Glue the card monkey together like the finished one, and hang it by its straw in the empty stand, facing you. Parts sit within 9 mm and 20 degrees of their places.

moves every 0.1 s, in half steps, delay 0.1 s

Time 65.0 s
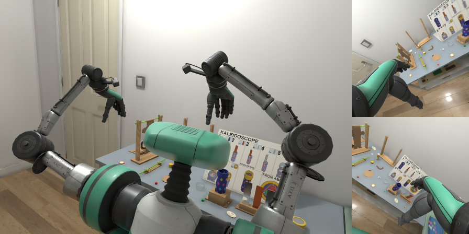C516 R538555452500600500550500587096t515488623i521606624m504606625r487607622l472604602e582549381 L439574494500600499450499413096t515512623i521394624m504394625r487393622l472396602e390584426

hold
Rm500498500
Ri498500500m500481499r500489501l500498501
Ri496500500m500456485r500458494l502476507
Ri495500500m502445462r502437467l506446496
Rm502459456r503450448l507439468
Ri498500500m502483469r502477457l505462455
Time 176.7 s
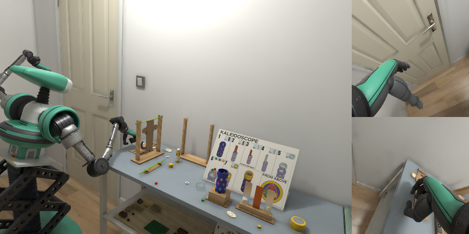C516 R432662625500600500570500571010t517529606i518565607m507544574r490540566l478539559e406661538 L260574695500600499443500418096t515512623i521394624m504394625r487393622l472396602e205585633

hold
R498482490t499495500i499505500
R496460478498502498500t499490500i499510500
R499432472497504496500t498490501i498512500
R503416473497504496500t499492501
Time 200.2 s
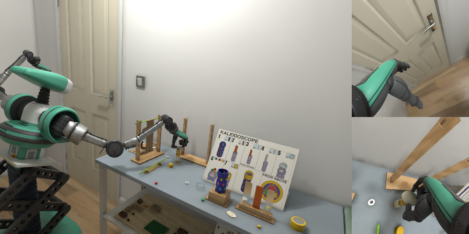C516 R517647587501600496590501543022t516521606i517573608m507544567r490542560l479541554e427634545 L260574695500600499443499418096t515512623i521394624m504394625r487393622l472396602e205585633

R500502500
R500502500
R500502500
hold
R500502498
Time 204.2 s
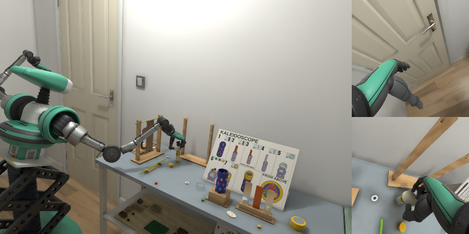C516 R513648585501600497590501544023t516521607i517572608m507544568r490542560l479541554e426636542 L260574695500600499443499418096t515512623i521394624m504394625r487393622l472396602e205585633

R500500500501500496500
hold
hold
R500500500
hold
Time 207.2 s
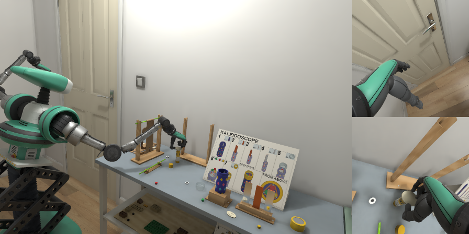C516 R515647586505600499590496544023t517520607i517572608m507544568r490542560l479541554e425637542 L260574695500600499443499418096t515512623i521394624m504394625r487393622l472396602e205585633

R509504504r500499500
R502508502r500500501
Rm500500501
R500502500498500502500
R502504502494500511500
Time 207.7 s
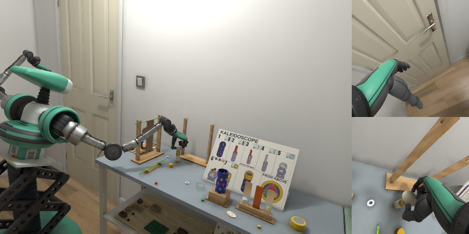C516 R517648587505600499590496544023t517521606i517573608m507544568r490542560l479541554e426637542 L260574695500600499443499418096t515512623i521394624m504394625r487393622l472396602e205585633

R502504502491500516500
R502502500496500509500
R500502498502500498500
R500502498503500493500
hold
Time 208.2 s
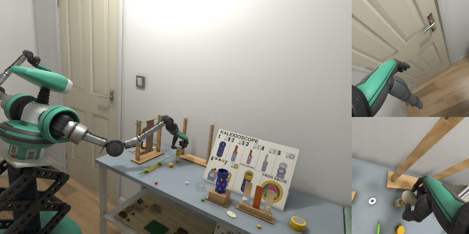C516 R517648587500600496590502544023t517521606i517573608m507544568r490542560l479541554e427634544 L260574695500600499443499418096t515512623i521394624m504394625r487393622l472396602e205585633

R500502500t499503499i500496499
Ri501495499m500500499r500500499
Rt499504499m500500498l500500499
R500498500r500500498
R500496500
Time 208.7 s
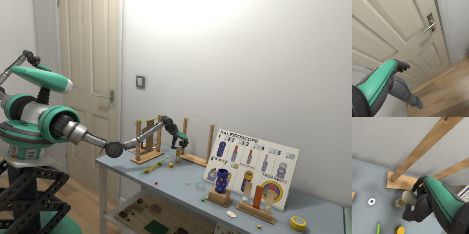C516 R517648587501600496590501544023t517521606i517573608m507544567r490542560l479541554e427634544 L260574695500600499443499418096t515512623i521394624m504394625r487393622l472396602e205585633

R500492500t500503499
R500488498t500502499i500496499
R500486498m500500501r500500501l500500501
R500484500
R500482500
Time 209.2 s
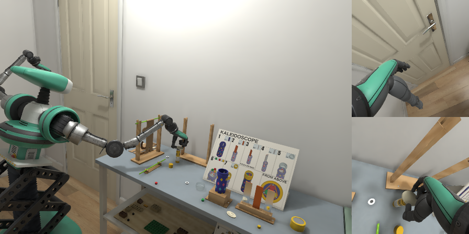C516 R517646587501600496590501544022t517521606i516573608m507544566r490541559l478541554e427633544 L260574695500600499443499418096t515512623i521394624m504394625r487393622l472396602e205585633

R500476500
R500448498
R500418498
R498406498
R498414500
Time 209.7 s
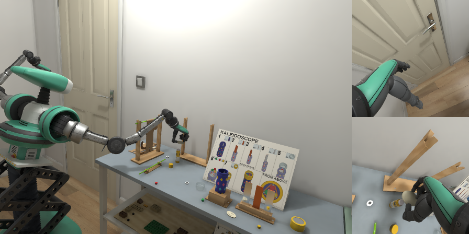C516 R517632587501600496590501544022t517521606i516573608m507544567r490542560l478541554e430624547 L260574695500600499443499418096t515512623i521394624m504394625r487393622l472396602e205585633

R500444498
R500472498
R500492500
hold
hold
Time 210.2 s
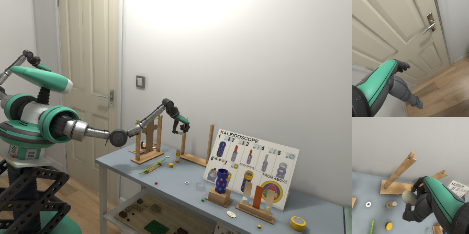C516 R517622587501600496590501544022t517521606i516573608m507544567r490542560l478541554e431619549 L260574695500600499443499418096t515512623i521394624m504394625r487393622l472396602e205585633

hold
R500502500 L500500500
Re497496496 L500502500e498500500
Re495488493 Le494498499
R500500500e490482492 L498500500e491490496
Re488480492 Le488482488
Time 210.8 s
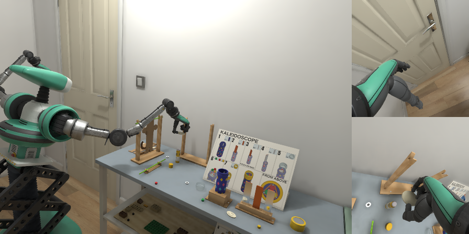C516 R517622587501600496590501544022t517521606i516573608m507544567r490542560l478541554e430617548 L260574695500600499443500418096t515512623i521394624m504394625r487393622l472396602e204585633

Re488476490 L500502500e484472479
Re486472490 Le482462469
Re486468490 Le481454465
R500500500e486466490 Le481452465
Re486466490 Le484454468
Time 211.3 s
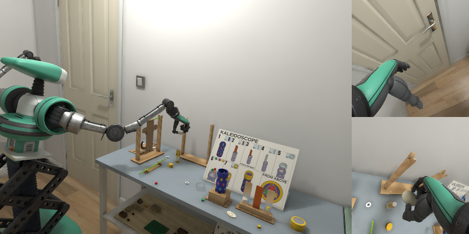C516 R517622587501600496590501544022t517521606i516573608m507544567r490542560l478541554e427609545 L260574695500600499443499418096t515512623i521394624m504394625r487393622l472396602e199575625

Re486468492 L498500500e485458474
R500500500e489470494 Le488462478
Re491474496 Le490466481
Re493480495 L500498500e493474487
R502498500 Le497480493
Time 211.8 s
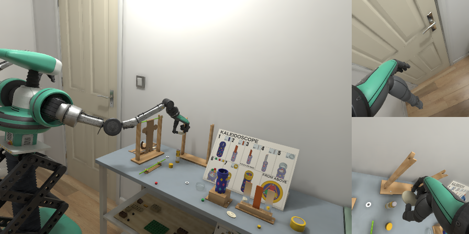C516 R517622587501600496590501544022t517521606i516573608m507544567r490542560l478541554e424601543 L260574695500600499443499418096t515512623i521394624m504394625r487393622l472396602e196565620

hold
hold
hold
R500496500502500500500
hold
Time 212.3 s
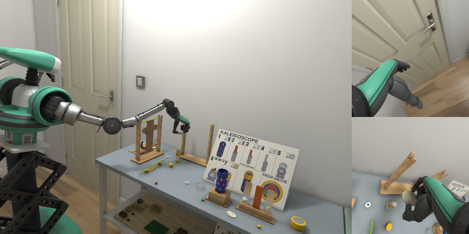C516 R517622587501600496590501544022t517521606i516573608m507544567r490542560l478541554e423601543 L260574695500600499443499418096t515512623i521394624m504394625r487393622l472396602e196564619

hold
R498474500500504500500
R498446500500508500500
R500414498500512500500
R498394498500516500500
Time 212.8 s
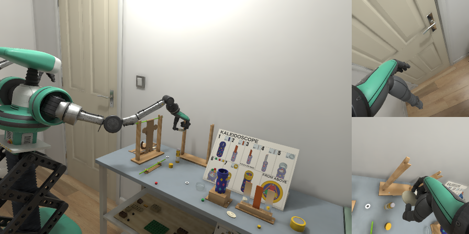C516 R517612587501600497592501540022t517521606i516573608m507544567r490542560l478541554e425596545 L260574695500600499443499418096t515512623i521394624m504394625r487393622l472396602e196564619

R491382504500522500500
R476386513500526500500
R448406528500534502500
R421436544500540500500
R403476555498542500500
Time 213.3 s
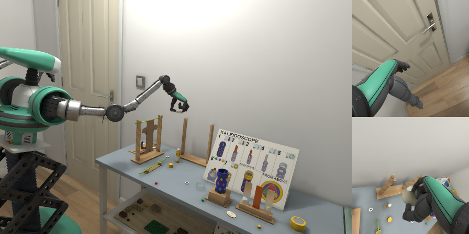C516 R507586592500600497599500513022t517521606i516573608m507544567r490542560l478541554e424586553 L260574695500600499443499418096t515512623i521394624m504394625r487393622l472396602e196564619

R397512558498540502500
R397532560498536502500t500503499i501495498
R403536557500534502500e463554552
R420532548500528502500m500500499r500500499l501500499e436554590
R436528537500522502500e423544600
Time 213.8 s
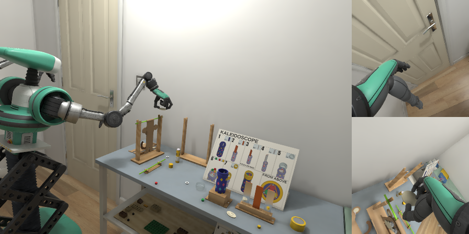C516 R484591605500600497599500483022t517521606i517573608m507544567r490542560l478541554e419597561 L260574695500600499443499418096t515512623i521394624m504394625r487393622l472396602e196564619

R443528531498518502500e427532585
R444526529496520503500m500500499e433524568
R431538535496526503500e421524568
R417552546498532502500e405528567
R414570551498534500500e404532551
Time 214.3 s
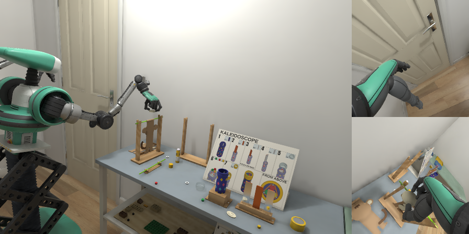C516 R465600616498600498592501460022t517521606i517573608m507544566r490541559l479541553e395607586 L260574695500600499443499418096t515512623i521394624m504394625r487393622l472396602e196564619

R423588545498534500500e414538531
R443604531498532500500e436544508
R461618522498528502500e461548489
R480622512498524502500t500502500i501496499m500500501e485548472
R493624505500520502500r500500501l500500501e503546463
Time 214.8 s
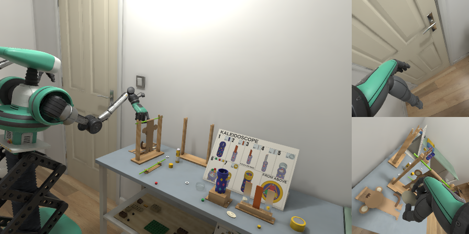C516 R451627624498600497578500437023t517521607i517573608m507544566r490541559l479541553e381619587 L260574695500600499443499418096t515512623i521394624m504394625r487393622l472396602e195564619

R498624500500518500500i500496499m500500502e516544456
R500622500500518500500t500503499e524536455
R500616500500518500500e523524461
R502606500502516502500t500504499i501496499e512514477
R500582498502512502500m500500499r499500499l500500499e500508492
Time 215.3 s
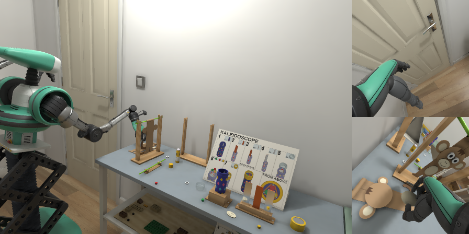C516 R450656624498600497567499426023t517520607i517572608m507544568r490541560l479541554e385626578 L260574695500600499443499418096t515512623i521394624m504394625r487393622l472396602e195564619

R500556500502508500500m500500498
R500528502500504500500r500501499
R500508500500502500500t500503499
Ri500497499m500500501r500500501
Rl501500501
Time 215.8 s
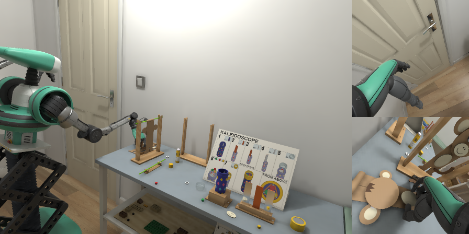C516 R450666624497600498563500422023t517520607i517572608m507544566r490542559l478541553e384627577 L260574695500600499443499418096t515512623i521394624m504394625r487393622l472396602e195564619

Rm500500502
hold
R500500500
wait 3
R502500500
R502502502
R502504500
R500506500
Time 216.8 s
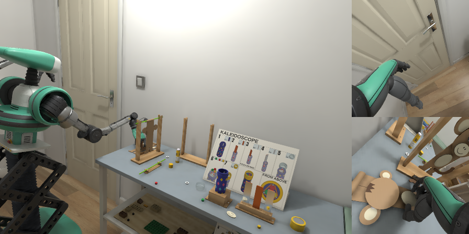C516 R451667624497600498563500422023t517520607i517572608m507544568r490542560l479540554e385627577 L260574695500600499443499418096t515512623i521394624m504394625r487393622l472396602e195564619

hold
R500502500
R500502500
hold
R500502500
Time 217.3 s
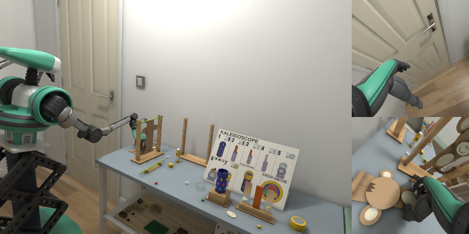C516 R451668624497600498563500422023t517520607i517572608m507544568r490542560l479540554e384627577 L260574695500600499443499418096t515512623i521394624m504394625r487393622l472396602e195564619

R500502500
R500502500
R500502498
R500502498
R500502500
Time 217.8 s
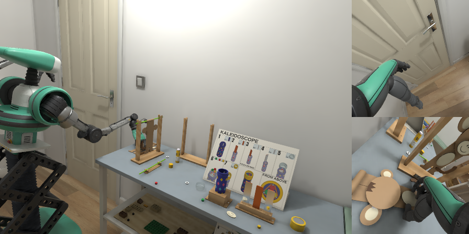C516 R451668624497600498563500422023t517520607i517572608m507544568r490542560l479540554e384627577 L260574695500600499443499418096t515512623i521394624m504394625r487393622l472396602e195564619

R500504500
R500500500
hold
hold
hold
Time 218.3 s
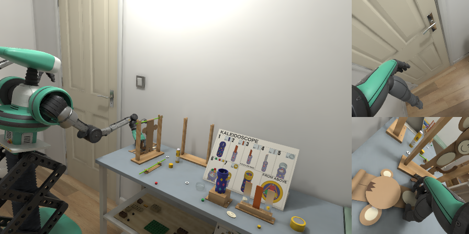C516 R451669624497600498563500422023t517520607i517572608m507544568r490542560l479540554e384627577 L260574695500600499443499418096t515512623i521394624m504394625r487393622l472396602e195564619

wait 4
R500500500
R500502500
R500504500
hold
hold
hold
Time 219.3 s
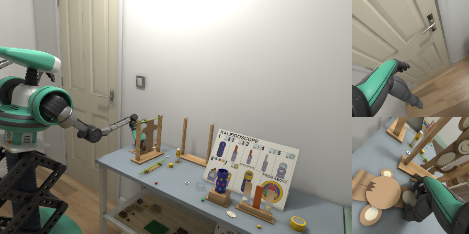C516 R451669624497600498563500422023t517520607i517572608m507544568r490542560l479540554e384627577 L260574695500600499443499418096t515512623i521394624m504394625r487393622l472396602e195564619

hold
hold
R500500500t500502499i500498500
R500498500t500501500i500499500
R500494500t500499500i500501500
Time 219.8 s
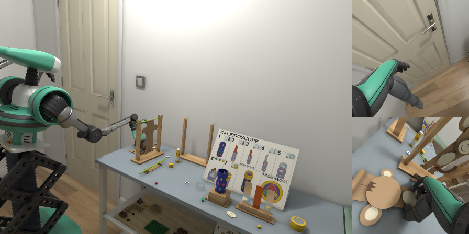C516 R451669624497600498563500422023t517520607i517572608m507544568r490542560l479540554e384627577 L260574695500600499443499418096t515512623i521394624m504394625r487393622l472396602e195564619

R500488498t500498500i500502500
R500474498500498500500t500497500i500503500
R500456498500494500500t499497500i499504500m500500503r500500502l500500502
R500424500500490500500m500500504r500499504l500499504
R498396500500486500500m500500505r500499505e502490510
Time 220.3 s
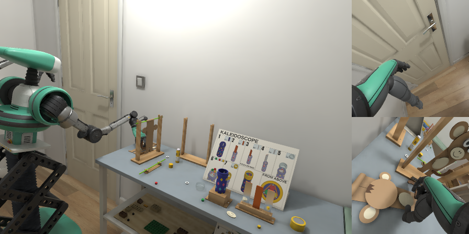C516 R451659624497600498566500425028t516517607i516576608m507544570r490541562l478540556e385627577 L260574695500600499443499418096t515512623i521394624m504394625r487393622l472396602e195564619

R498380500500484500500r500499503e487480529
R498376500500484500500r500500502l500500501e474468546
R500374500500484500500m500500501r500500501l500500501e475458550
R500374498500484500500e483450548
R501374496500484498500e490446545
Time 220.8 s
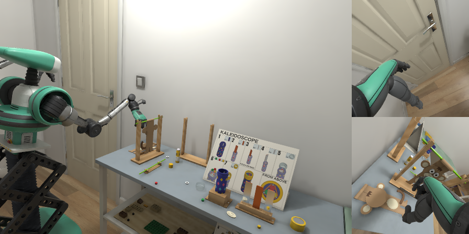C516 R451626624497600498577501436029t516517607i516577608m507544574r490540566l478539559e381618587 L260574695500600499443499418096t515512623i521394624m504394625r487393622l472396602e195564619

R502376491500482498500e497442539
R512382475500478500500l501500501e509450525
R524394453500474500500e524462510
R538424423500472498500e540490486
R549454403500470498500e553514466
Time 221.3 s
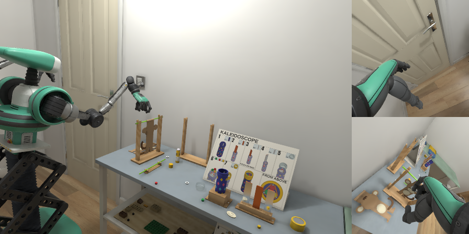C516 R455598615499600498588501453029t516517607i516577608m507544574r490540566l479539560e385608592 L260574695500600499443499418096t515512623i521394624m504394625r487393622l472396602e195564619

R557484392500470498500e556530451
R558504389500470500500e547534448
R556514388500472500500
R556516388500472498500
R556516388500472498500
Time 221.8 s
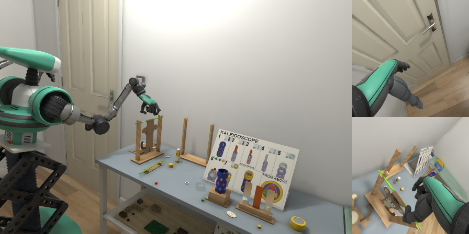C516 R469598588499600499597501475029t516517607i516577608m507544574r490540566l479539560e395614582 L260574695500600499443499418096t515512623i521394624m504394625r487393622l472396602e195564619

R556516388500474498500
R556516388500474500500
R558516389500474500500
R556516390500474498500
R556516388502474498500
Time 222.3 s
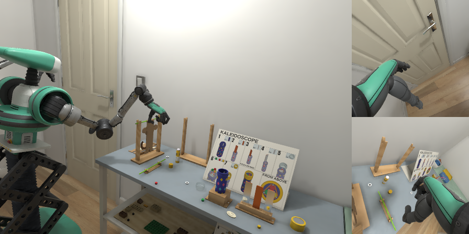C516 R484602559499600499600501500029t516517607i516577608m507544574r490540566l479539560e406616568 L260574695500600499443499418096t515512623i521394624m504394625r487393622l472396602e195564619

R556516388502472500500
R558516387500472498500
R558516389500474498500
R556516390500474498500
R553516394500476500500
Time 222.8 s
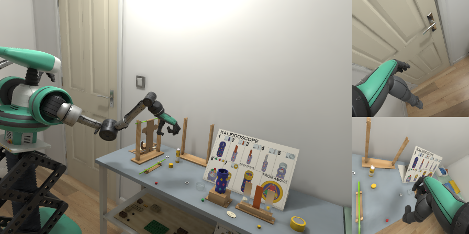C516 R501607527500600500596501527029t516517607i516577608m507544574r490540566l479539560e420608547 L260574695500600499443499418096t515512623i521394624m504394625r487393622l472396602e195564619

R547514404500478500500
R537510426500482498500
R525508450500488498500
R514504477
hold
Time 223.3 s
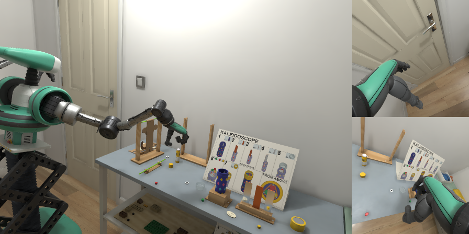C516 R509610510499600500591500540029t516517607i516577608m507544574r490540566l479539560e424600533 L260574695500600499443500418096t515512623i521394624m504394625r487393622l472396602e195564619

hold
R498500502500500500500
hold
B500495500
B500487500
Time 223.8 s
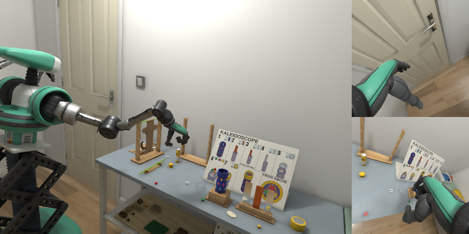C516 R510610510500600500591500540029t516517607i516577608m507544574r490540566l479539560e425599531 L260574695500600499443499418096t515512623i521394624m504394625r487393622l472396602e196564619

R504502497 B500477500
B500469501
B500461501
B500454501
B500448500
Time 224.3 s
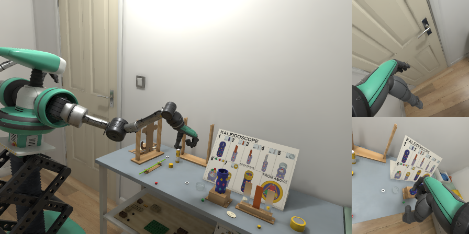C516 R524610500500600500591500541029t516517607i516577608m507544574r490540566l479539560e439599522 L274574685500600499443499418096t515512623i521394624m504394625r487393622l472396602e210564609

B500444501
B500442501
B500442501
B500443500
B500445501
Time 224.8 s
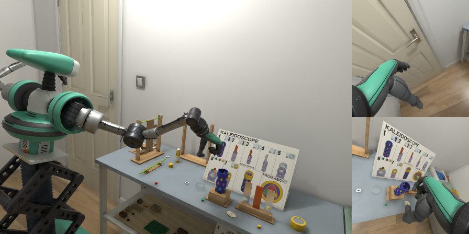C516 R550610483499600500591500541029t516517607i516577608m507544574r490540566l479539560e464599505 L299574667500600499443499418096t515512623i521394624m504394625r487393622l472396602e235564592

B500448501
B500453501
B500460500
B500468500
B500477500
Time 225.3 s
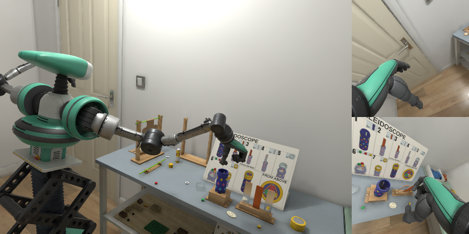C516 R570611470499600500591501541029t516517607i516577608m507544574r490540566l479539560e484599492 L319574654500600499443499418096t515512623i521394624m504394625r487393622l472396602e254564579

B500487500
hold
hold
hold
hold
